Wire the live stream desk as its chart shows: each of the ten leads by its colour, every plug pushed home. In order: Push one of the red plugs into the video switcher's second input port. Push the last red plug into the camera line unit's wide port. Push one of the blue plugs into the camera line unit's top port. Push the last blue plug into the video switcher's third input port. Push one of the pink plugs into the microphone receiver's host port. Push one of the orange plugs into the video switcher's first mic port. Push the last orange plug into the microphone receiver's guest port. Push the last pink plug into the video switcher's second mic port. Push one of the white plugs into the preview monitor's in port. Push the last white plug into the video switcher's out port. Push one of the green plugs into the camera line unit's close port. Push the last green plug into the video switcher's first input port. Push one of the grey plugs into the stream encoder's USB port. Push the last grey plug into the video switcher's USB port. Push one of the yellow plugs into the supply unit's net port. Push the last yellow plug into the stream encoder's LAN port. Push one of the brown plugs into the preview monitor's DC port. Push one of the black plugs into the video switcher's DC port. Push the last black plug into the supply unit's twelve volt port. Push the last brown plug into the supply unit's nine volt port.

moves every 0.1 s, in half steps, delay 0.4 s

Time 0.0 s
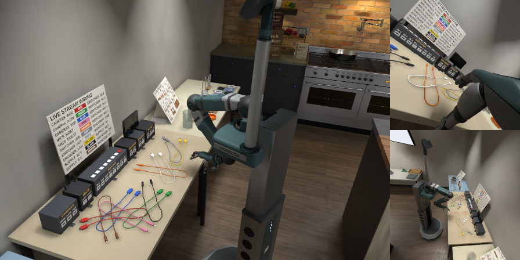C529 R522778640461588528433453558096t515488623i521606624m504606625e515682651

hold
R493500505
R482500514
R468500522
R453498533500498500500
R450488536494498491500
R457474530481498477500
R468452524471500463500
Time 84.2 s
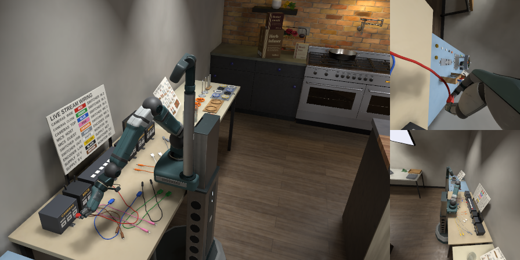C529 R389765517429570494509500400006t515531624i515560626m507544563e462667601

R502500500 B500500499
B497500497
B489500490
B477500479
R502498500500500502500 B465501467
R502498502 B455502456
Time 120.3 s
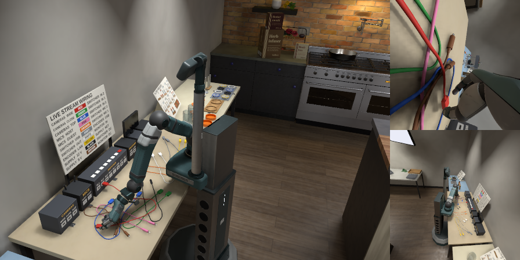C529 R403800538424565499502501400021t515521625i515572625m507543575e470684598

R500500500500500500500
Rt501507500i500496500
hold
Ri499496500
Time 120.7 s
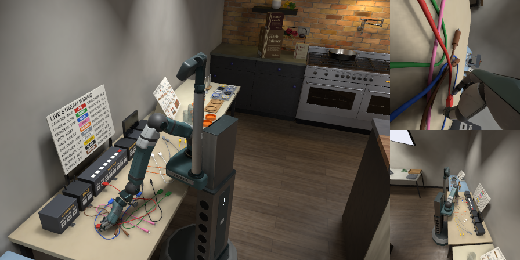C529 R402802537424565499502501400021t515521625i515572625m507543575e468687597

Rt500505500i500495500
Rt500505500
Ri500495500
Rt499505500i500495500
Rt499500500i500497500
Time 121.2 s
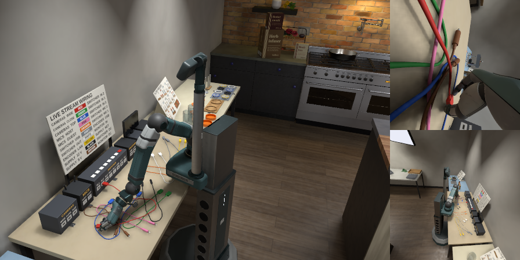C529 R402802537424565499502501400014t516527625i515569625m507543574e468687597

Rt500510497i501491497m500500499
Rt502520492i503482493m500500497
Rt503528488i504475489
Rm500500497
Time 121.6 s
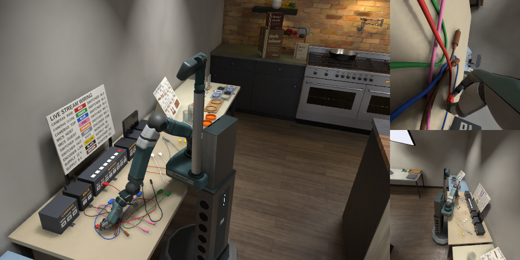C529 R402802537424565499502501400008t516531625i515565626m507543574e468687597

Ri505475490m500500497
Rt503526490m500500497
Rm500500497
hold
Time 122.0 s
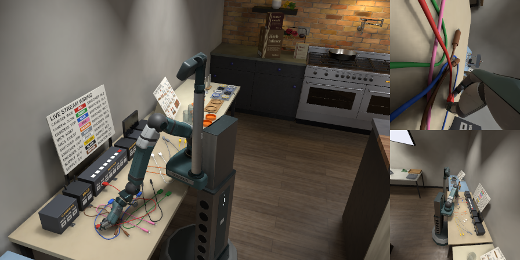C529 R402802537424565499502501400005t515533624i515563625m507543572e468687597

R500496500m500500497
R500486500
R502470500
R502448498m500500497
R499428494
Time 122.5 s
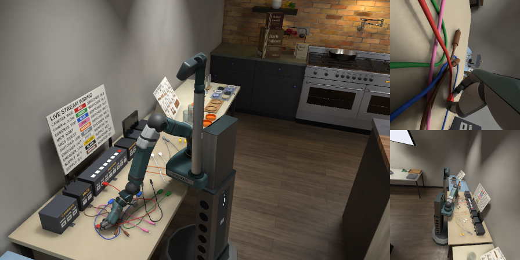C529 R402802537424565499502501400005t515533624i516563625m507544568e468687597

R494408481500498500500
R491396463500496502500m500501498
R488396445498494502500
R486406434498494500500
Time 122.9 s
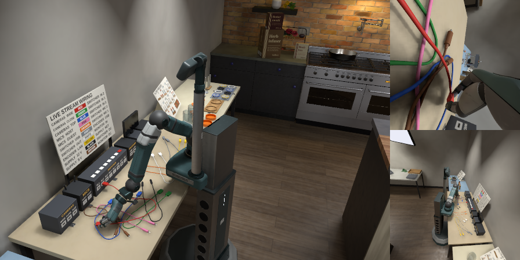C529 R402796537424565499502501400005t515533624i516563625m507544566e470682599

R488434437500494500500
R491464451
R495486472498498500500
hold
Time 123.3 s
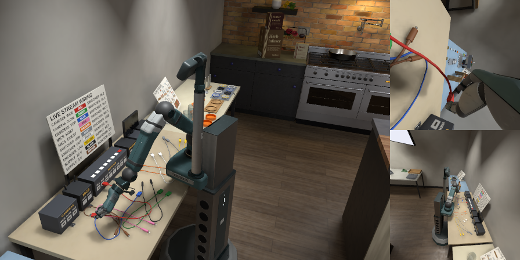C529 R400775530423564496505501400005t515533624i516563625m507544563e477673604

hold
hold
hold
hold
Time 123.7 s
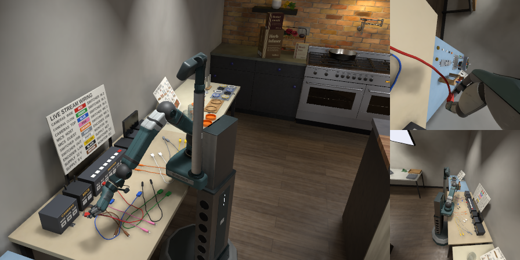C529 R398765519424564494508500400005t515533624i516563625m507545562e478673603

hold
B495500494
B485500481
R502498500 B472501466
R502498500 B461502453
B452502443
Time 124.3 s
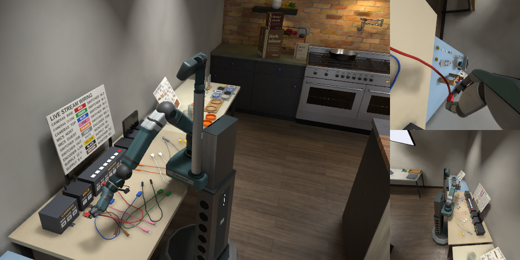C529 R398765519423564494508500400005t515533624i516563625m507545562e479673603

R500500502 B446503436
B443503430
B444503431
R498500502 B447503434
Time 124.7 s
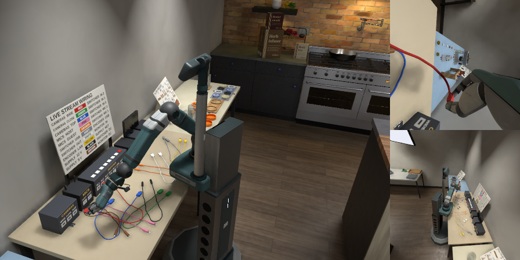C529 R395765526423564501498500400005t515533624i516563625m507545562e484673602

B453503442
B462502454
R498500500 B474501469
R500500500 B487500484
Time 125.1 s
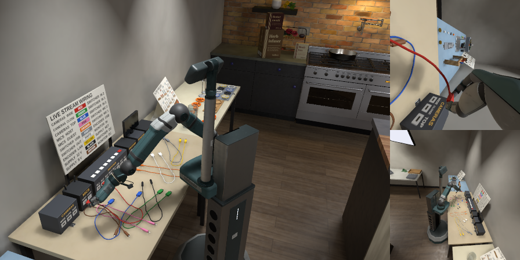C529 R394765540425564517478500402005t515533624i516563625m507545562e496673596

R500500498
hold
R500500500
hold
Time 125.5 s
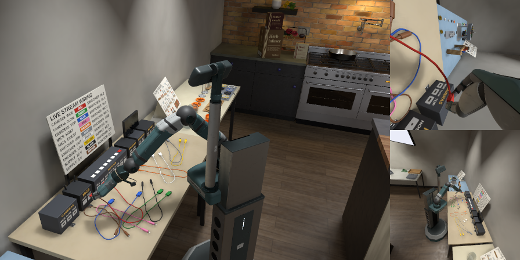C529 R395765551428564528464500407005t515533624i516563625m507545562e503673591

hold
B500500500
hold
R494506491
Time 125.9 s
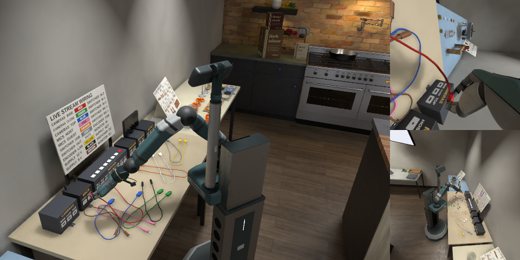C529 R395765551429564528464500407005t515533624i516563625m507545562e504673591

R481518475500496502500
R460534450503492504500
R444550427505490505500
R436560418503488506500
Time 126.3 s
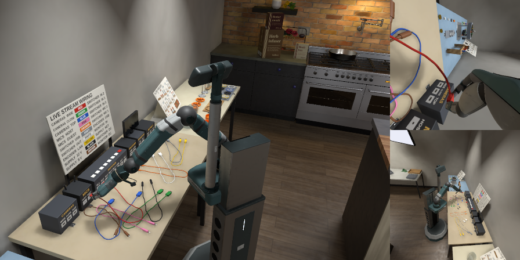C529 R395765551428564528464500407005t515533624i516563625m507545562e504673591

R436564416503490506500t504526490
R445564433503492506500
R457566457
R472558481501498504500
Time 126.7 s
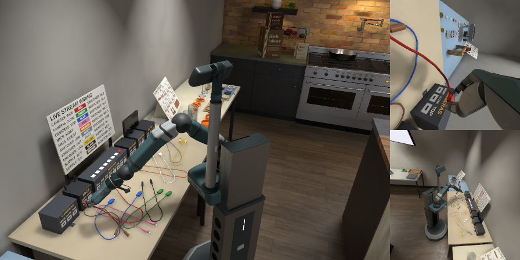C529 R386772541426562526468501405005t515533624i516563625m507545562e497683585

R482542493
R492526500
hold
hold
